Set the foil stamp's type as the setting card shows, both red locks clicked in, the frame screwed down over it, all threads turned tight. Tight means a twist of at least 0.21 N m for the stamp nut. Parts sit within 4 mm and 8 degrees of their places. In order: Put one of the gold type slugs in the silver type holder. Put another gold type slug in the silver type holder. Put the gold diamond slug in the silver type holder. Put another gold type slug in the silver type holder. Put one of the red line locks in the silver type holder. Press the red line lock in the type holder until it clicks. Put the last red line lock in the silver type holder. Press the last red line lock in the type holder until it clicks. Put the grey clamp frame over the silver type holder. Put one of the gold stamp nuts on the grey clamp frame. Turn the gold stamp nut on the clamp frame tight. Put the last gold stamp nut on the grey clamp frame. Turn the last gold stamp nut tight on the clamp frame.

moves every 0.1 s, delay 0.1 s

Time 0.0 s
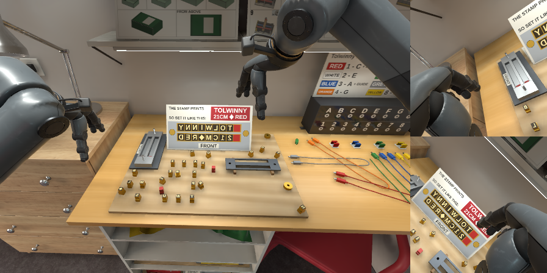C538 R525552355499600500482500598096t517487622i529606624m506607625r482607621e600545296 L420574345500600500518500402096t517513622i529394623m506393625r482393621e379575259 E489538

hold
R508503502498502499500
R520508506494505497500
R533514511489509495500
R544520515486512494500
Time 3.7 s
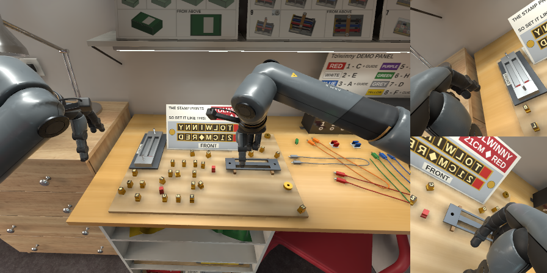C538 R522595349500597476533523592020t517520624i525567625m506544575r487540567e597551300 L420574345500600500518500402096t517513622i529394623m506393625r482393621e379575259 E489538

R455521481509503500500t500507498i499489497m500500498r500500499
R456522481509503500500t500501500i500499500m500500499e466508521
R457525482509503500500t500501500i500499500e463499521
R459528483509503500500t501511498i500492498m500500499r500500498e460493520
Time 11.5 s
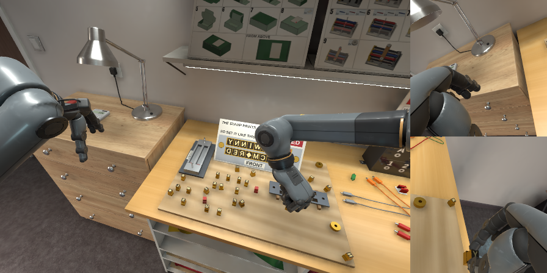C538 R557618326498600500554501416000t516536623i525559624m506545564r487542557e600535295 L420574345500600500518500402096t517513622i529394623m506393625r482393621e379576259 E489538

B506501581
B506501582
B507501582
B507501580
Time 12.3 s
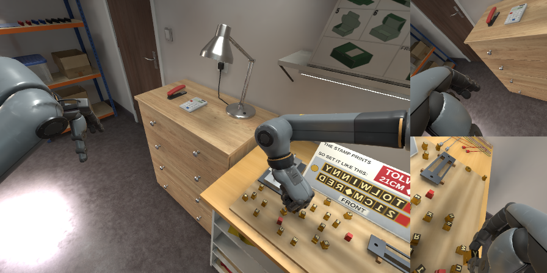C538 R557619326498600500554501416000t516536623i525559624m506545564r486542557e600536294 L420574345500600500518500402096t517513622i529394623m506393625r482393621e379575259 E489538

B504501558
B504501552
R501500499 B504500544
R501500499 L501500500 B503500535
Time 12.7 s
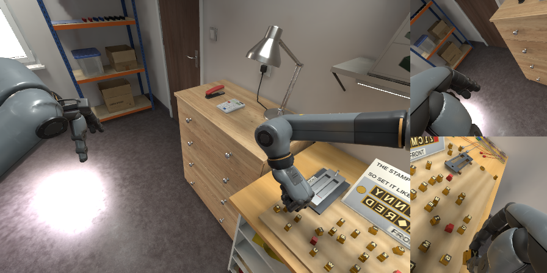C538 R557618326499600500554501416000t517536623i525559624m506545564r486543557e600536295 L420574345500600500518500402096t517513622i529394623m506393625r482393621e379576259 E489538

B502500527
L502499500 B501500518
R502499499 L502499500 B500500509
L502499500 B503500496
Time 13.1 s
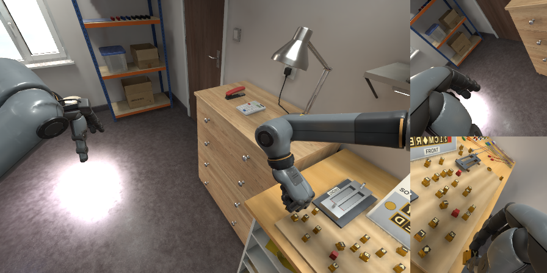C538 R557618326499600500554501416000t517536623i525559624m506545564r486543557e600536294 L420574345500600500518500402096t517513622i529394623m506393625r482393621e379576259 E489538

B512500482
B523500466
R501502504 L501502505 B532499451
L501503507 B539498438
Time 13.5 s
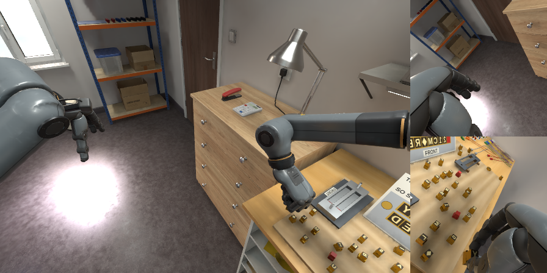C538 R557618326499600501554502416000t517536623i525559624m506545564r486543557e600536296 L420573346500600501518501402096t517513622i529394623m506393625r482393621e379576261 E489538

R502502502 B545497430
L503499501 B549497427
R502500499 L503499499 B549496427
B547497430
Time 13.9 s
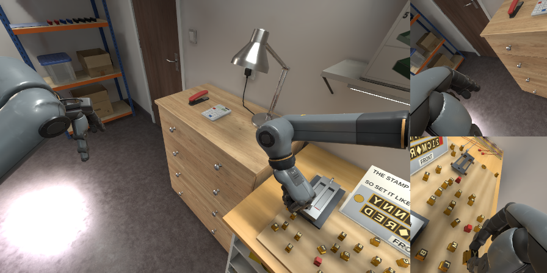C538 R557618325499600500554501416000t517536623i525559624m506545564r486543557e600535294 L421574346500600500518500402096t517513622i529394623m506393625r482393621e380575260 E489538

B543497437
B536498447
B528498459
R500498497 L499498496 B518499476
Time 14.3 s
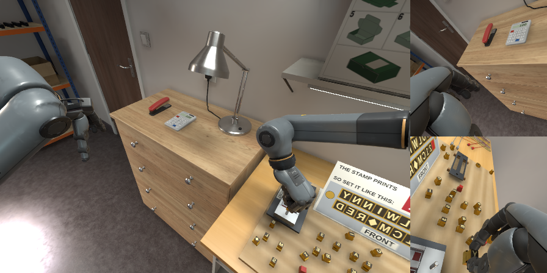C538 R557619325498600500554501416000t517536623i525559624m506545564r486543557e600535293 L421574345500600500518500402096t517513622i529394623m506393625r482393621e380575259 E489538

R499498497 B508499491
R497498498 L497498495
hold
hold
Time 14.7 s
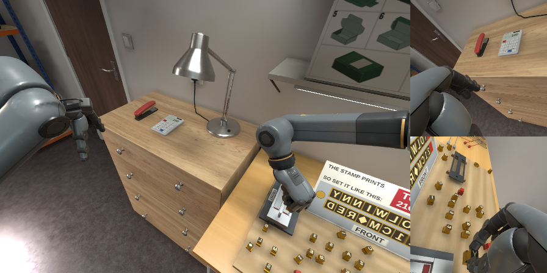C538 R557619325498600500554501416000t517536623i525559624m506545564r486543557e600535294 L420574345500600500518500402096t517513622i529394623m506393625r482393621e379575259 E489538

hold
hold
R501500500
hold
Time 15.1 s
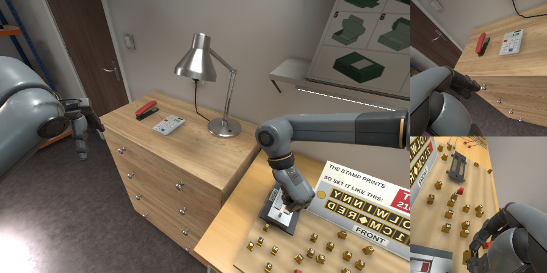C538 R557619326498600500554501416000t517536623i525559624m506545564r486543557e600535294 L420574345500600500518500402096t517513622i529394623m506393625r482393621e379575259 E489538

hold
hold
E498500
E482500
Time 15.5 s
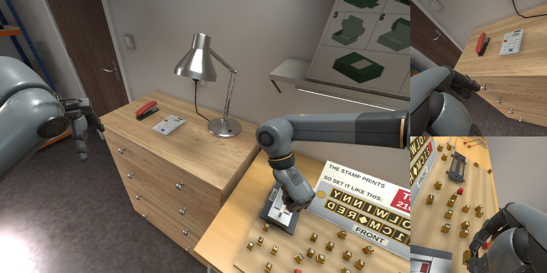C538 R557618326498600501554501416000t517536623i525559624m506545564r486543557e600535294 L420574345500600500518500402096t517513622i529394623m506393625r482393621e379575259 E489538

E452500
E419500
E393500
E384500
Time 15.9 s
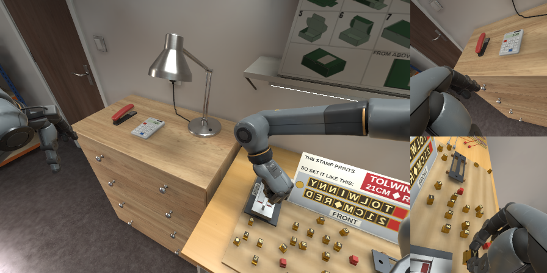C538 R540618334498600500567501426000t517536623i525559624m506545564r486543557e588535311 L402574332500600500534500406096t517513622i529394623m506393625r482393621e376575240 E480538

E392500
E419500
hold
hold
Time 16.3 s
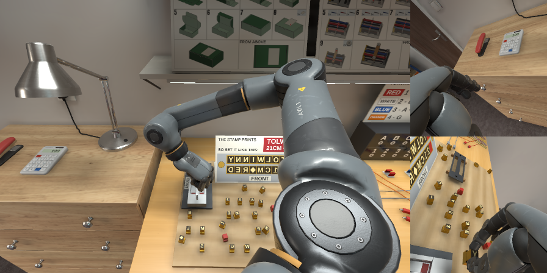C538 R487618343499600499593501463000t517536623i525559624m506545564r486543557e540535343 L365574279500600500572500431096t517513622i529394623m506393625r482393621e382575185 E453538

Rt502512496
hold
hold
hold
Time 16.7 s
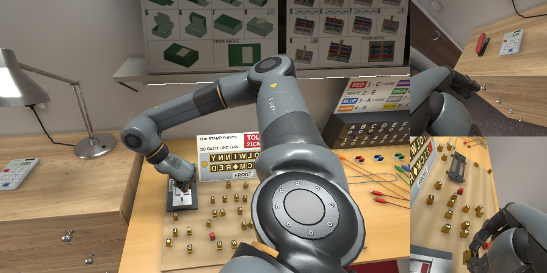C538 R479618342499600499595501470000t516536623i525559624m506545564r486543557e532535346 L361574269500600500577500436096t517513622i529394623m506393625r482393621e386575177 E449538

hold
R492500509
R483502521500501500500
R478505532
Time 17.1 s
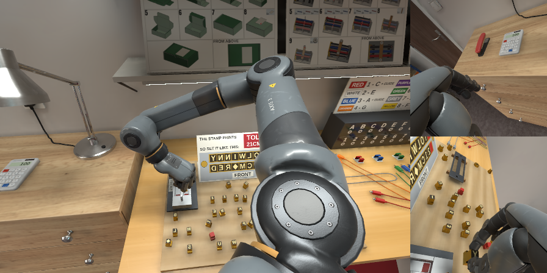C538 R477618344498600499595501470000t516536623i525559624m506545564r486543557e530536347 L361574269500600500577500436096t517513622i529394623m506393625r482393621e386575177 E449538

R478507539500501500500
R483510544500502500500
R492513545501502500500
R504516544501501500500
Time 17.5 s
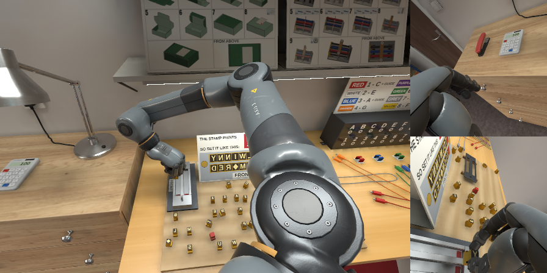C538 R469622360499600498595500468000t516536623i525559624m506545564r486543557e521540347 L362574269500600500577500436096t517513622i529394623m506393625r482393621e386575177 E449538

R514518540501501500500
R518516531501501500500
R516514521
R509517510
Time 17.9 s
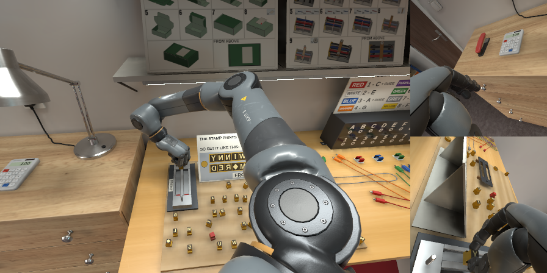C538 R473629377500600499594500466000t516536623i525559624m506545564r486543557e517545348 L361574269500600500577500436096t517513622i529394623m506393625r482393621e386575177 E449538

R503520502
R500514500
hold
hold
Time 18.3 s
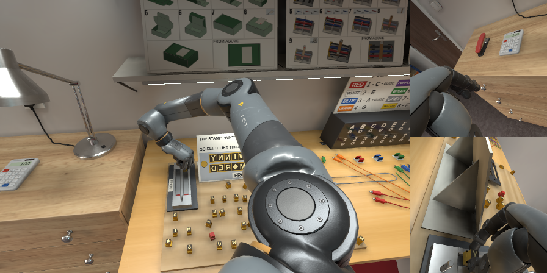C538 R476636380500600499594500466000t516536623i525559624m506545564r486543557e517548348 L361574269500600500577500436096t517513622i529394623m506393625r482393621e386575177 E449538

hold
hold
hold
R499499500500501500500
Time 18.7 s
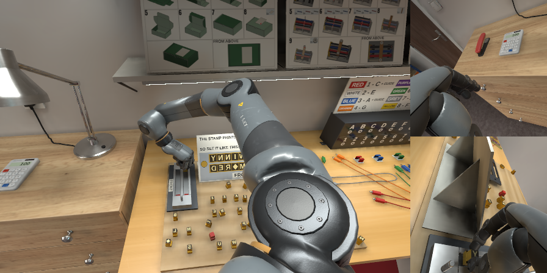C538 R476636380499600500594500466000t516536623i525559624m506545564r486543557e517548348 L361574269500600500577500436096t517513622i529394623m506393625r482393621e386575177 E449538

hold
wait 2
R501500501
R501501502
R500504501
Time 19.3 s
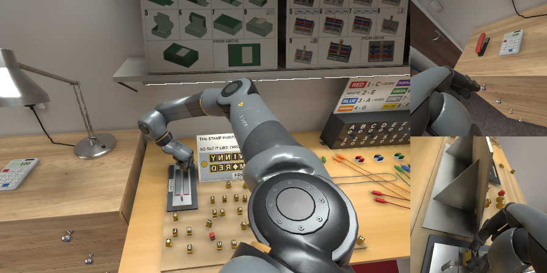C538 R476636380499600500594500465000t516536623i525559624m506545564r486543557e517549348 L361574269500600500577500436096t517513622i529394623m506393625r482393621e386575177 E449538

R500506500
R500507500
R500506500
R500504501
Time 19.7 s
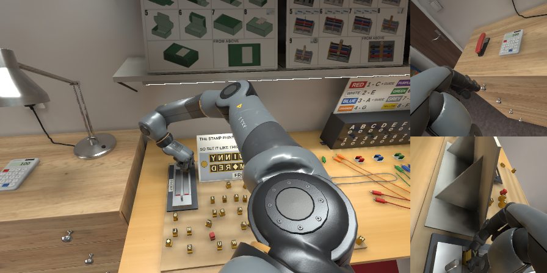C538 R476638380499600500594500465000t516536623i525559624m506545564r486543557e516550348 L361574269500600500577500436096t517513622i529394623m506393625r482393621e386575177 E449538

R500501502
Rt504511496
hold
hold
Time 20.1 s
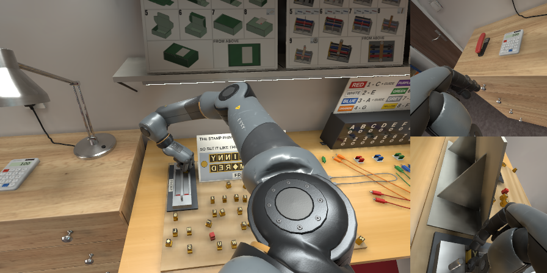C538 R476639381500600500594500465000t516536623i525559624m506545564r486543557e515551348 L361574269500600500577500436096t517513622i529394623m506393625r482393621e386575177 E449538

R500500500t502506498i500494498
Rt499500500i500499500
Rt500499500i500501500
Rt500499500i500502500
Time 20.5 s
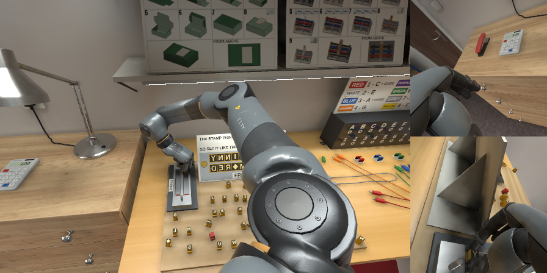C538 R476639381499600500594500465001t516535623i525559625m506545564r486543557e515551348 L361574269500600500577500436096t517513622i529394623m506393625r482393621e386575177 E449538

Rt500498500i500502500
Rt500499500
R500493500
R500482500t501498500m500499504r500499503
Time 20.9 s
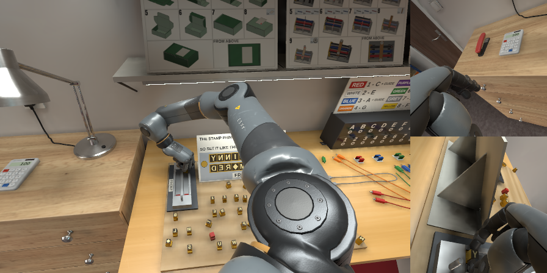C538 R476639381499600500594500465004t516533623i525562625m506545564r486543557e515551348 L361574269500600500577500436096t517513622i529394623m506393625r482393621e386575177 E449538

R497478494500504500500m500500506r500498506e502486500
R490481484499511500500t501498500m500500506r500497507e498492500
R500486477498517500500t500498500i500501500m500500506r500499506
R526489477497523500500m500499505r500500504
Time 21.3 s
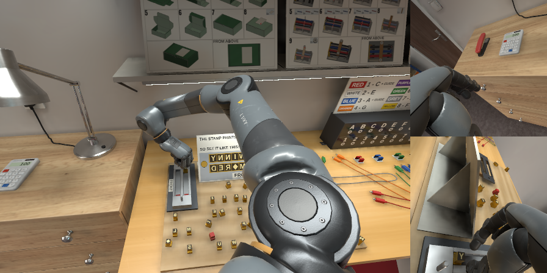C538 R473631378499600499591500458005t517531623i525562625m506545569r487541562e516546348 L361574269500600500577500436096t517513622i529394623m506393625r482393621e386575177 E449538

R548491481496526501500m500499504
R558494487496527502500r500500502
R561496491497527502500
R560498494497527501500m500500501
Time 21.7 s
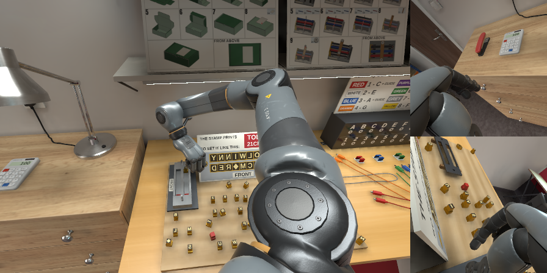C538 R490627369497600496570499428007t517530623i525563625m506544574r487541566e536542346 L361574269500600500577500436096t517513622i529394623m506393625r482393621e386575177 E449538

R558499495497527501500
R558499496497527502500
R559499497497527503500 L500500499
R559500498497527503500
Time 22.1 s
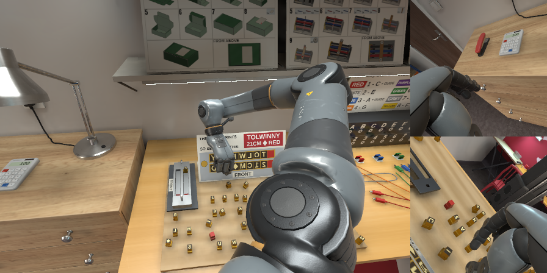C538 R516626367493600495536498407007t517530623i525563625m506544575r487541567e557536338 L362574269500600500577500436096t517513622i529394623m506393625r482393621e386575177 E449538

R559501498498527502500
R559501499499527502500
R559501499499526503500
R559501500499526503500
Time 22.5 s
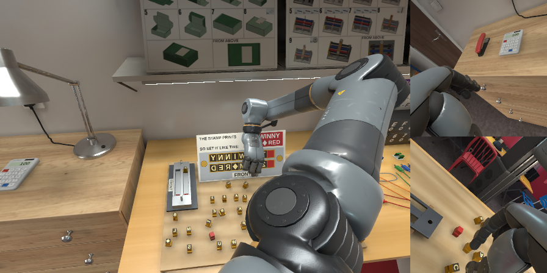C538 R542626367487599497495496400007t517530623i525563625m506544575r487541567e569530327 L361573269500600500577500436096t517513622i529394623m506393625r482393621e386575177 E449538

R558503502500526503500 L500500501
R558504504500526503500
R557505506500527502500
R556507510501527502500
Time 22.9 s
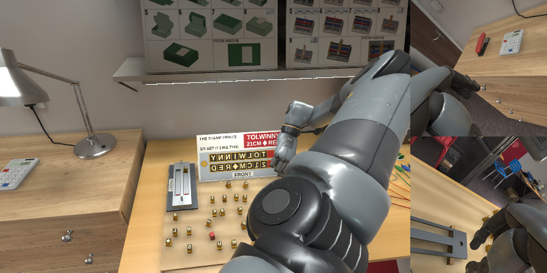C538 R568627367482598502457494410007t517530623i525563625m506544575r487541567e572528323 L361574269500600500577500436096t517513622i529394623m506393625r482393621e386575177 E449538

R551512517501527502500
R543518527502527502500e494545519
R528521530502523502500e499551510
R512521527502519501500e503544505 L500500500
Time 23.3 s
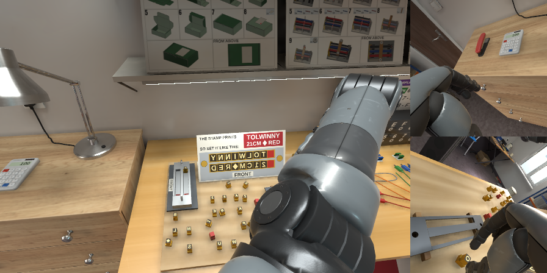C538 R590631375482598511426493433007t517530623i525563625m506544575r487541567e570540330 L361574269500600500577500436096t517513622i529394623m506393625r482393621e386575177 E449538

R499515519501512501500e502524500
R495505509
R497501501501502500500
hold
